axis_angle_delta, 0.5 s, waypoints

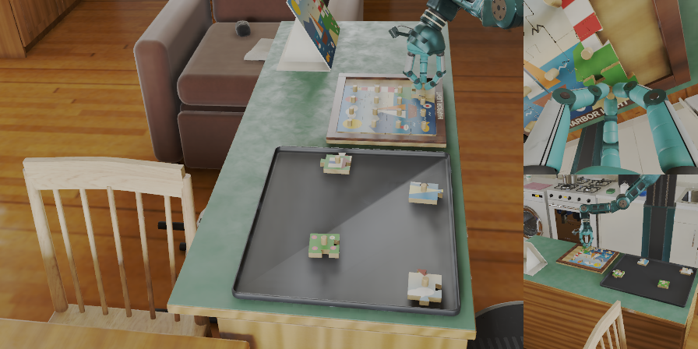R 273 -455 51, 0 0 -100, -93 -36 0, 7, tips 0 -11 151, 10 6 152, -11 6 151. Base. Camera 618 1096 879, 5 -82 -57, -100 0 -7

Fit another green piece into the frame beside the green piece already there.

position: 0.0 0.0 -1.1; gripper: 0.0; thumb: 0.0 0.7 -0.3; index: -0.9 -0.5 -0.5; middle: 0.9 -0.5 -0.5
base: 0.0 0.0 0.0
